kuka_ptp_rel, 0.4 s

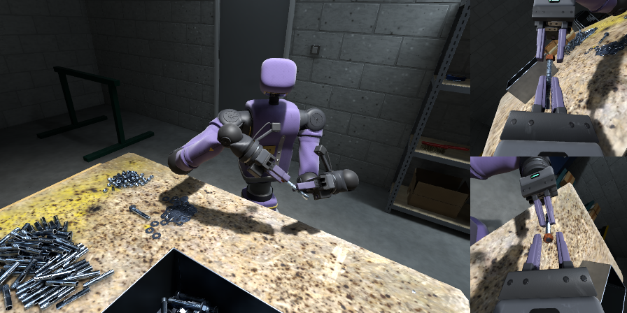R joints 68 52 -32 116 97 -73 124, 390 -88 192, 35 74 -57, 80 8 60, 23. L joints 35 -10 2 104 78 -83 88, 402 -42 164, 18 -98 10, -70 -20 -68, 8. Torso joints 297. Camera 932 -353 560, -86 21 -47, 22 97 4

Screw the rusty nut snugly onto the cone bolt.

R: PTP_REL {A1 -1.12, A2 -1.32, A3 2.03, A4 -0.02, A5 -0.95, A6 -1.82, A7 -49.98}
L: GRIP(0.0)
